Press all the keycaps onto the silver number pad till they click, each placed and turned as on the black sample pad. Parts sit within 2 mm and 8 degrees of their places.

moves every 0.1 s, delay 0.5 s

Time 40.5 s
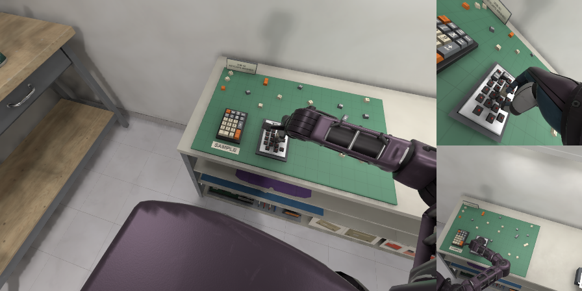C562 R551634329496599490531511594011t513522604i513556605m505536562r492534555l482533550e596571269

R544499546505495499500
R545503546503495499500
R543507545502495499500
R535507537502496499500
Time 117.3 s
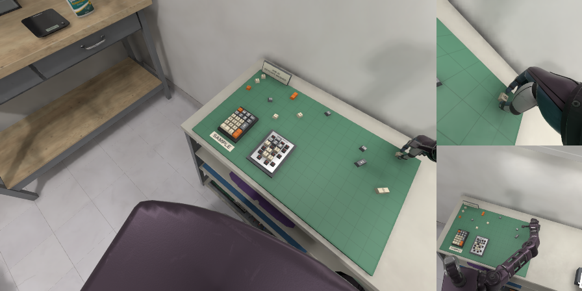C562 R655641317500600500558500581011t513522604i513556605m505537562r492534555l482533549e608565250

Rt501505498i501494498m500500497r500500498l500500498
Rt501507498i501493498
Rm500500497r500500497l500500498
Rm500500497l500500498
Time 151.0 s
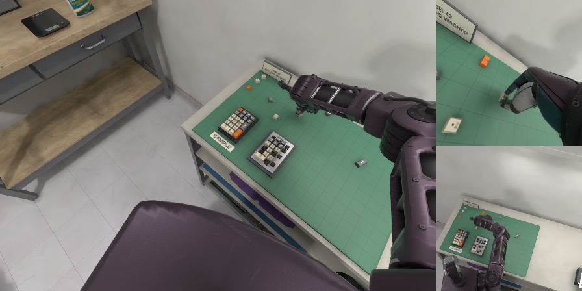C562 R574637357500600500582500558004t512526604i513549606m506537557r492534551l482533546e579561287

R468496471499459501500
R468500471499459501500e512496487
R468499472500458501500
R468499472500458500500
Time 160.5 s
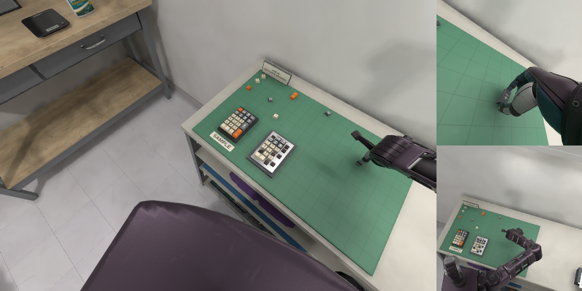C562 R619638310500600500589500545018t513518605i512560605m506537557r492533551l482533546e612561241

R471497502500458500500e502490494
R471497502500459501500e501489500
R471497502500459501500e500487506
R473497501500462501500e499488510
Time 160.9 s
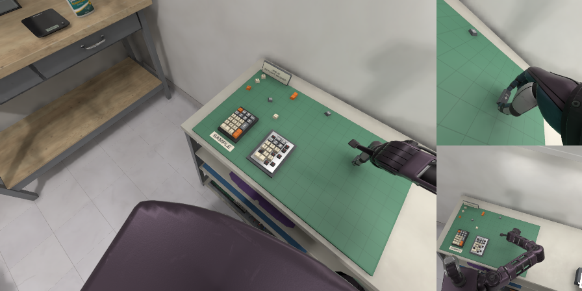C562 R612637310500600500568500573018t513518605i512560605m506537556r492534550l482534545e613558237

R477497501500468501500t499507499r500501499
R480497501500473501500
R483498502500475500500
R484498502500476499500e499503505
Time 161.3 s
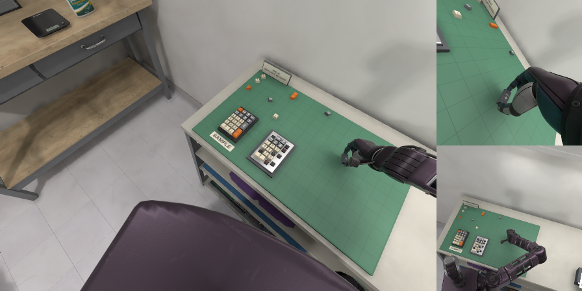C562 R601636311500600499520501598018t513518605i512560605m506537556r492534550l482534545e614555235

R483498502501476499500
R482498498500474501500
R478496499500469501500
R473497501500463500500
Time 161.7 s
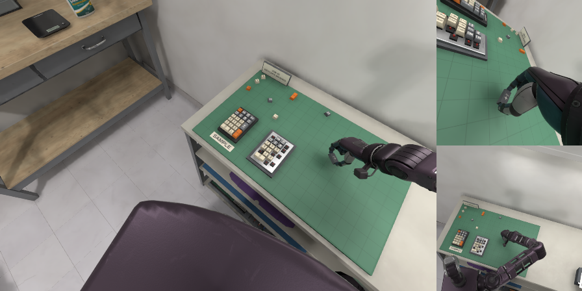C562 R592635311499600499475501597018t512518605i512560605m506537556r492535550l482534545e613548241

R470497502500460500500
R471497502500459500500
R471497501500458500500e488509531
R471497501500458500500e486505533
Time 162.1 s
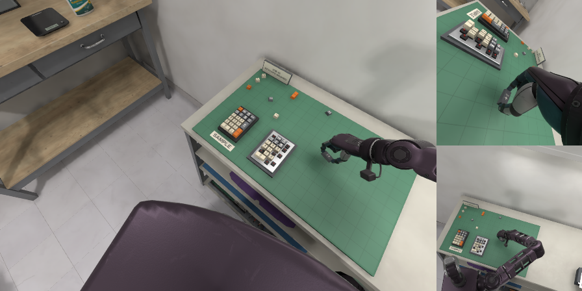C562 R587633312500600500449500586018t511518605i512560605m506537556r492535549l482534545e613551241

R471497502500459500500e484503534
R470497502500459500500t502507499e481505537
R471497502500458500500e478500539
R471498501500459500500e475499540
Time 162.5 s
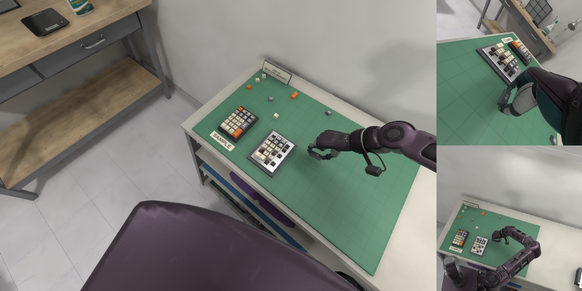C562 R577633312500600500415500553018t511518605i512560605m506537556r492535549l482534545e611558247

R471500501500459500500e472497539
R471500501500460499500e469492539
R476501501500466499500e469489536
R482502501500474499500e475490526
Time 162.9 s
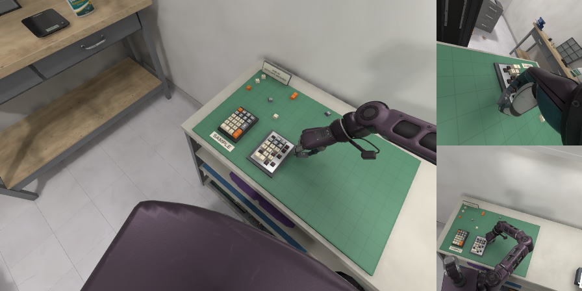C562 R565632313500600500400500493018t511518605i512560605m506537556r492535549l482534545e604561260

R490501500500486500500e485493515
hold
hold
hold
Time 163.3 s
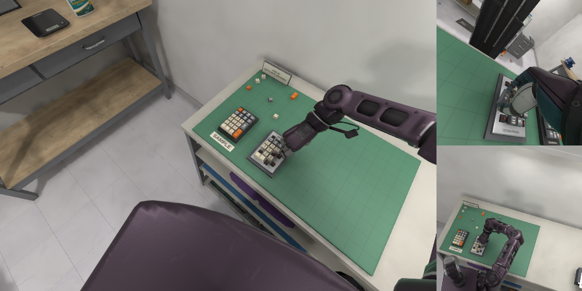C562 R555632313499600500415500447018t513518605i512560605m506537556r492535549l482534545e594559275

hold
R498500500
Rt499507498
hold
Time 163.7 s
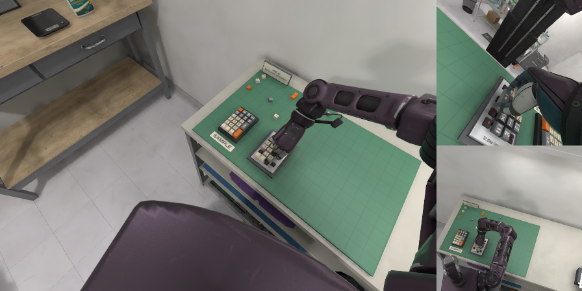C562 R550632313500600500435500424018t513518605i512560605m506537556r492535549l482534545e587556282

hold
hold
R499503500
R499506500500499500500
R499508500
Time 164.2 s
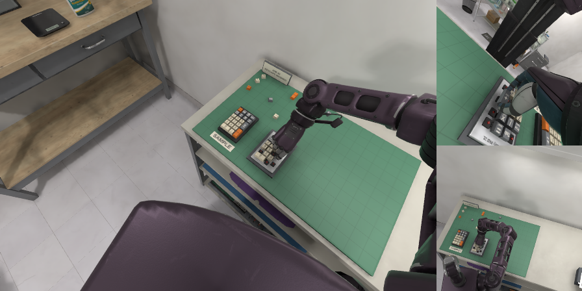C562 R550633313500600500435500424018t512518604i512560605m506537556r492535549l482534545e587556282

R499506499t501505499i501495499
R499503499t500502500i500498500
R499501499t500499500i500501500
Rt500497500i500503500
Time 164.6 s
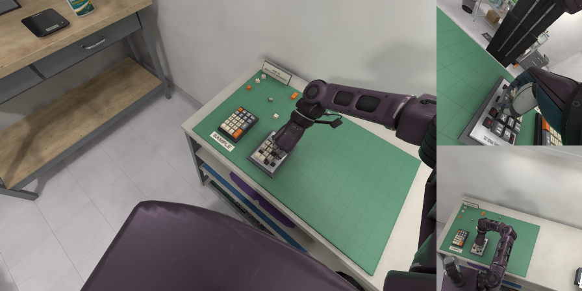C562 R550633313500600500435500424018t511518604i512560605m506537556r492535549l482534545e587556282

R498500500t500496500i500504500
hold
Rt501498500i500503500m500500502r500500502l500500501
Rm500500504r500500503
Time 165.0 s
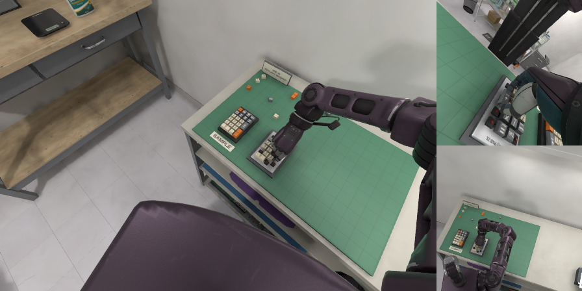C562 R550635313500600500436500424019t511517604i512561605m506537556r492535549l482534545e586558282

Rm500500505
Rm500500504r499500503l500500501
Rl500500501
Rm500500502l500500501
R500496500501500499500r500500501l500500501
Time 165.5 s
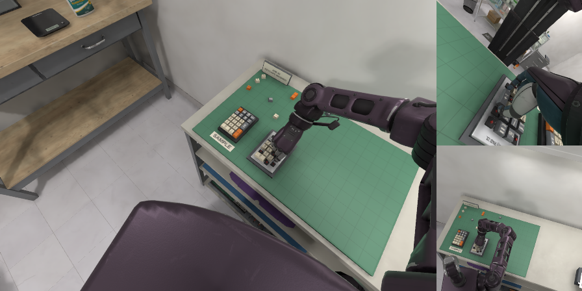C562 R550636313500600500435500424025t511513604i512565605m506537556r492535550l482534546e586559282

R501491502502500497500l500500501
R504488507505500496500l500500501
R508490514507500494500r500499501
R509495514507500494500
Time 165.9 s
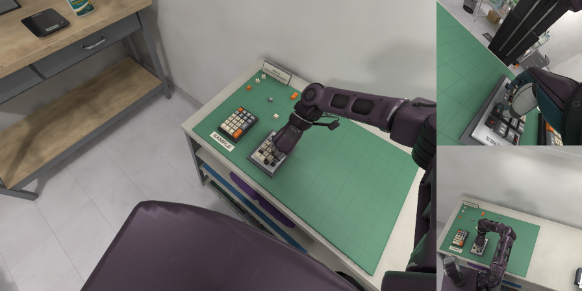C562 R550636313500600500435500424026t512513604i512566605m506537561r491535554l482534547e586559282

R505499509
R501503503
R499507500
R499508499
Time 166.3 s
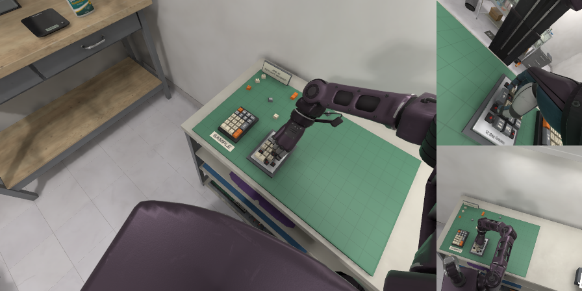C562 R551633315503600504436505424026t512513604i512566605m506537563r491535554l482534548e587556282

R499508499
R499508500
R500508500
Ri501503501e499500500
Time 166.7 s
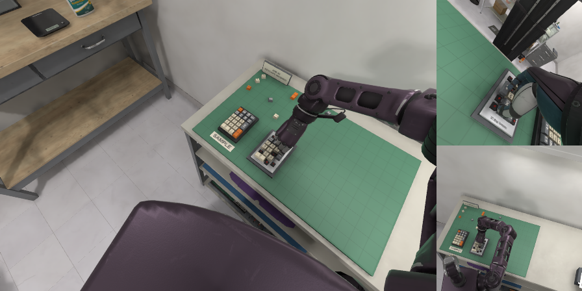C562 R554632319508599509436512424026t512513604i512566605m506537563r491534555l481534549e587555282

hold
Ri501504501
R501507501i500505501
R501501501499500501500
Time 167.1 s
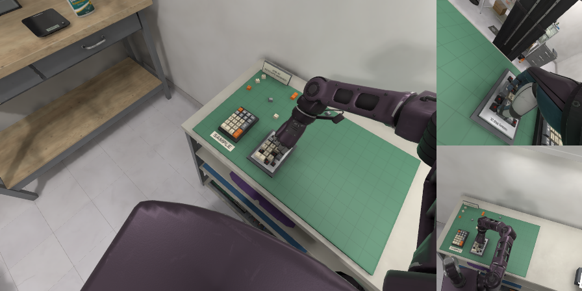C562 R554634319507599508436511424024t512513604i512564605m506537563r491534555l481534549e587556283

R501495501496500503500i500506501
R501489501494500505500e497498503
R500485501494500505500i500501500e494491506
R499488500i500498500
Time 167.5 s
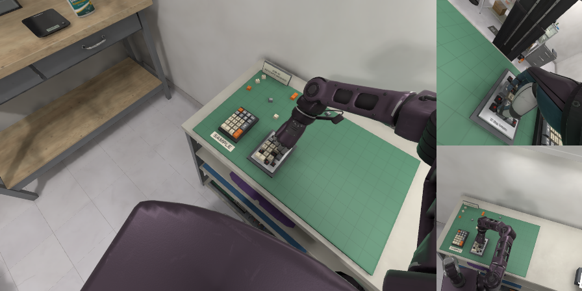C562 R553634319507599508436511424024t512513604i513563605m506537563r491534555l481534549e586556283

Ri500497500
hold
hold
hold
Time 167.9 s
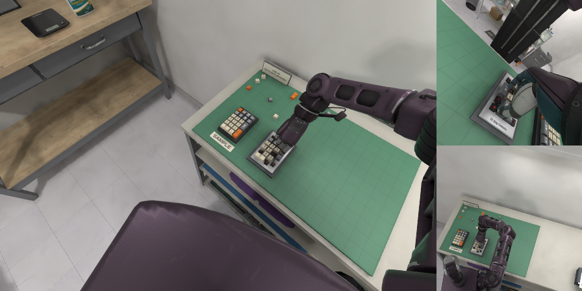C562 R554631318502600502435503424027t512513604i513569606m506537563r491534555l481534549e585556283

B501501504
B502505517
B504511536
B506517552
B508520562
